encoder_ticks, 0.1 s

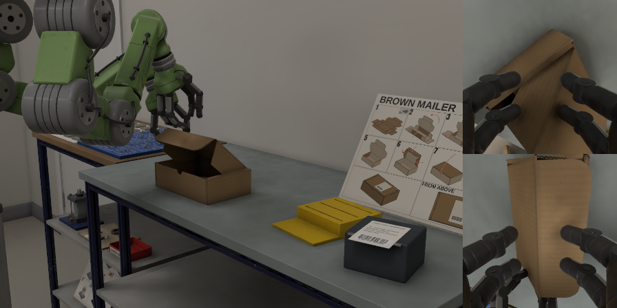R joints -35 -24 83 75 105 148 -35, 463 -4 211, 41 1 -91, -91 -2 -41, 39, tips 19 -28 146, 18 27 146, -18 28 147, -18 -28 147. L joints 2 -16 73 63 74 -141 -155, 520 135 128, 17 -31 -93, 79 -52 32, 36, tips 19 26 146, 18 -26 146, -18 -26 146, -18 26 146. Torso joints 760. Base. Camera -387 -1193 462, 63 74 -23, 76 -64 -1
1653,1770,2992,2905,3248,3732,1652,39,19,-28,146,18,27,146,-18,28,147,-18,-28,147,2074,1864,2878,2767,2892,448,290,36,19,26,146,18,-26,146,-18,-26,146,-18,26,146,760,0,0,2048

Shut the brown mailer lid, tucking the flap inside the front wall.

1656,1774,2973,2911,3259,3724,1660,39,19,-28,146,18,27,146,-18,28,147,-18,-28,147,2073,1863,2878,2767,2892,447,290,36,18,26,147,18,-26,146,-18,-26,147,-18,22,146,760,0,0,2048
